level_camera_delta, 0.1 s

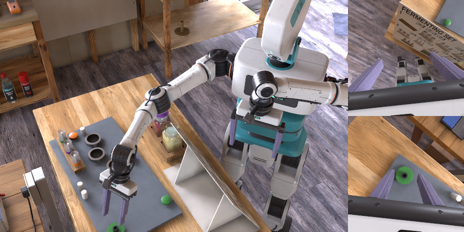R -225 1270 816, -19 94 -29, -84 0 54, 62. L 247 1000 901, 0 100 0, -91 0 41, 128. Base. Camera 1374, -1 69 72, 100 1 0

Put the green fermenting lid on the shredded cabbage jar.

R501509500500500500476
